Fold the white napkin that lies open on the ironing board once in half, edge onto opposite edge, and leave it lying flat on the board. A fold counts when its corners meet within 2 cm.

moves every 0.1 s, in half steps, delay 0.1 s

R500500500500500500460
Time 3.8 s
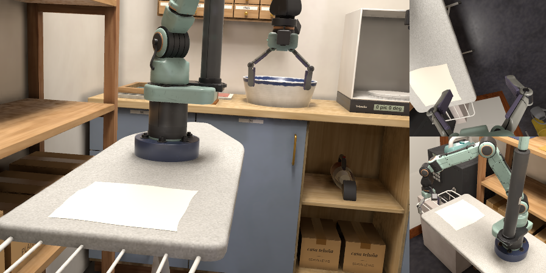C511 R537519478500600500599500488092e502439528

R488510503500494500460
R466524506500486500460
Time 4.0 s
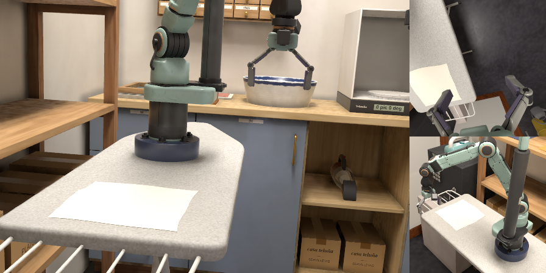C511 R537519478500600500599500488090e502439528

R441542509500476500460
R421558511500468500468
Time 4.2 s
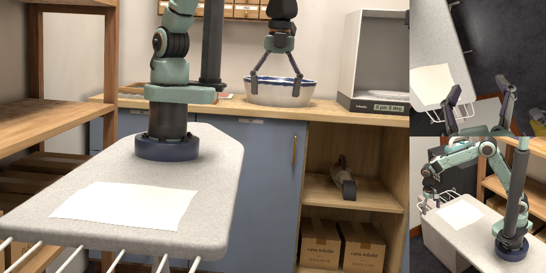C511 R533522478500600500600500494049e501438528

R406576513500460500500
R398590515500454500500
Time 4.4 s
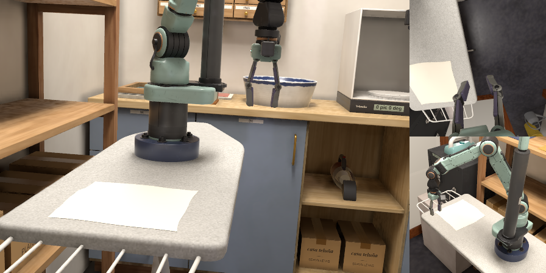C511 R528525479500600500600500501035e500438528

R396602516500450500500
R396610516500448500500
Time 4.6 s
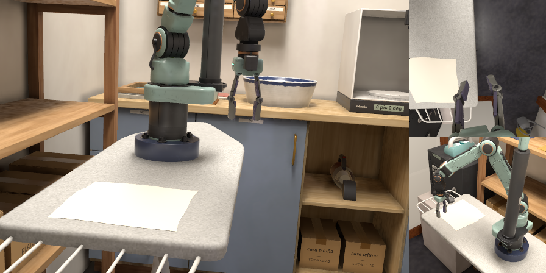C511 R517535480500600500598500518036e499438526

R405616516500448500500
R415618513500450500500
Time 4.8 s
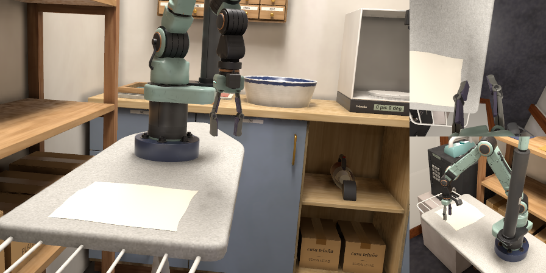C511 R511542481500600500596500528036e498439525

R433612511500454500500
R448604510500460500500
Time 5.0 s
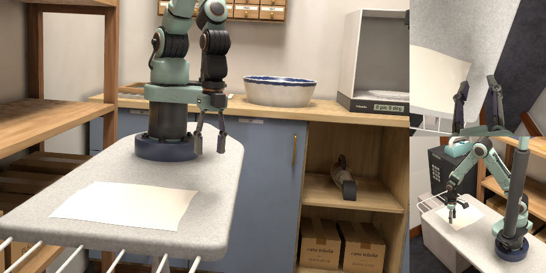C511 R503554482500600500590500544036e499445516

R466588506498468501500
R479572503498474501500
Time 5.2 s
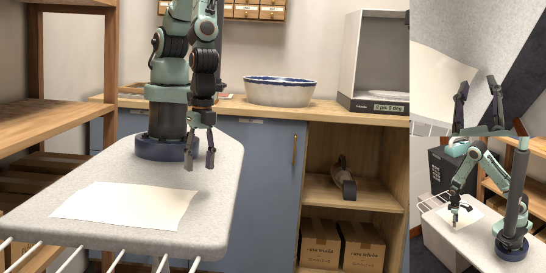C511 R500560483500600500586499551036e499447514

R491548501500482500500
R496526500
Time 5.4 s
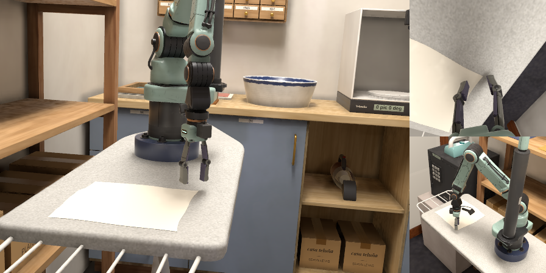C511 R499566483500600500582500557036e500452509

R500510500
hold
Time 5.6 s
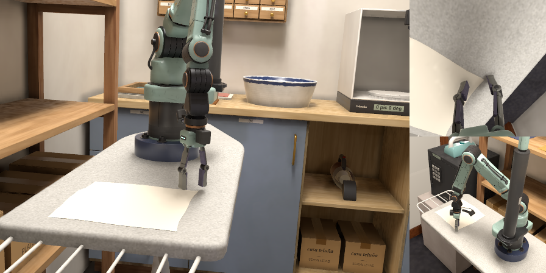C511 R498568483500600500580500560036e501454507

hold
hold
R500502500
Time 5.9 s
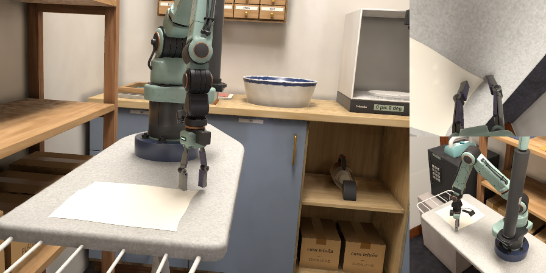C511 R499568483500600500580500560036e501454507

R500506500498500501500
R502514499498498501500
R502518499
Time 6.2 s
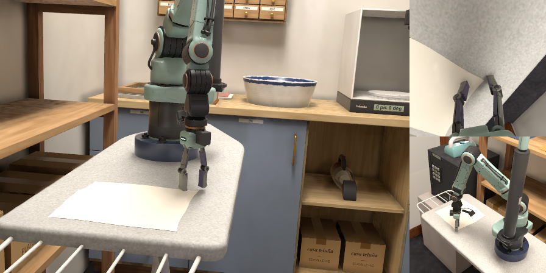C511 R498568483500600500580500560036e501454507

R502518499
R500514500
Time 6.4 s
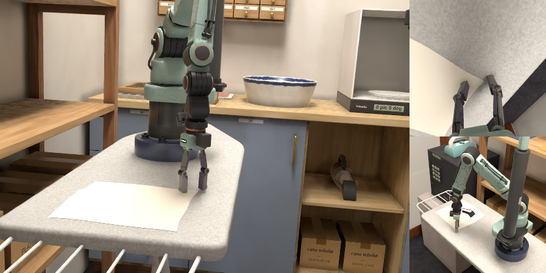C511 R499570483500600499580501560036e502456506

hold
R503508501
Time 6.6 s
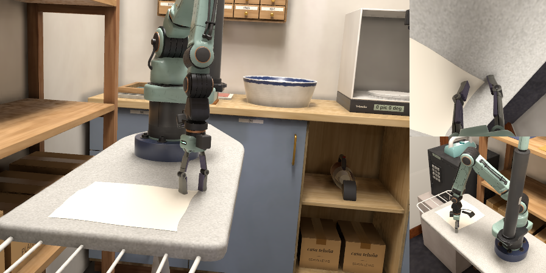C511 R498570483499600499580501560037e502456506

R501506502502500499493
R500504500
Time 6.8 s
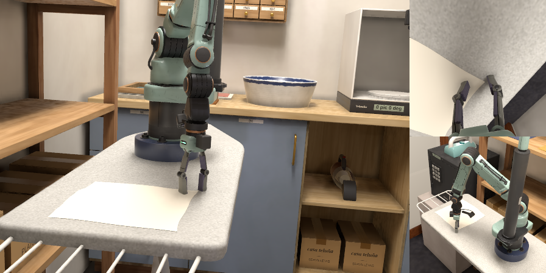C511 R498570483499600499580501560036e502456506

R499504498502500499487
R499504498
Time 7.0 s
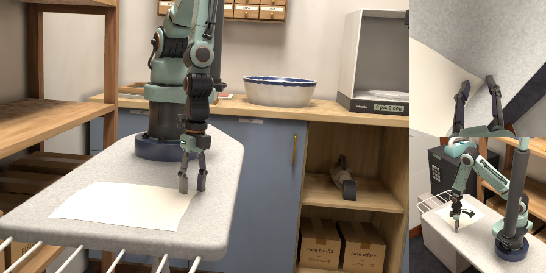C511 R498570483499600499580501560029e502456506

R500506500501500497490
R497506499
